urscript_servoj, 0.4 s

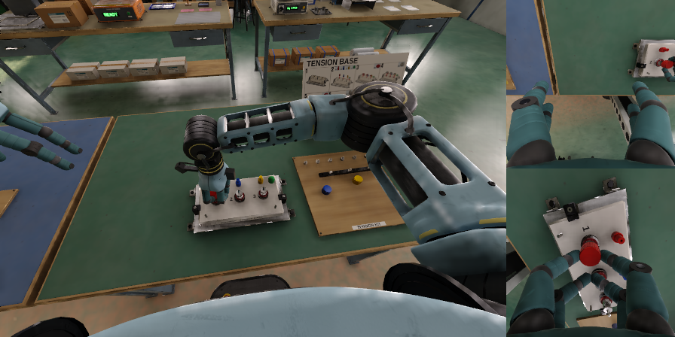R joints 90 8 -99 96 -91 81 -77, 384 54 96, 0 0 -100, 97 -25 0, 21, tips 19 -19 131, 19 18 131, -19 7 127, -19 -6 127. L joints 105 80 -75 112 -75 116 -53, 378 362 311, 0 0 -100, 0 -100 0, 112, tips 19 66 131, 19 -66 131, -19 -66 131, -19 66 131. Torso joints 686. Base. Camera 125 -8 568, 57 -8 -81, -13 -99 0
servoj([1.5761, 0.1380, -1.7253, 1.6812, -1.5858, 1.4170, -1.3449]) # right
rq_move(208) # right
set_thumb([0.019, -0.019, 0.131]) # right
set_index([0.019, 0.018, 0.131]) # right
set_middle([-0.019, 0.007, 0.127]) # right
set_ring([-0.019, -0.006, 0.127]) # right
servoj([1.8282, 1.3879, -1.3106, 1.9628, -1.3127, 2.0225, -0.9295]) # left
rq_move(0) # left
set_thumb([0.019, 0.066, 0.131]) # left
set_index([0.019, -0.066, 0.131]) # left
set_middle([-0.019, -0.066, 0.131]) # left
set_ring([-0.019, 0.066, 0.131]) # left
set_torso([0.686])
set_base([0.000, 0.000, 0.0000])

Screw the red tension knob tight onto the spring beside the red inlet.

servoj([1.5580, 0.0982, -1.7157, 1.6769, -1.5991, 1.4282, -0.3000]) # right
rq_move(241) # right
set_thumb([0.019, -0.013, 0.129]) # right
set_index([0.019, 0.009, 0.128]) # right
set_middle([-0.019, 0.010, 0.128]) # right
set_ring([-0.019, -0.008, 0.128]) # right
servoj([1.8038, 1.3869, -1.2901, 1.9643, -1.3181, 2.0209, -0.9293]) # left
set_torso([0.688])
set_base([0.000, 0.000, 0.0001])
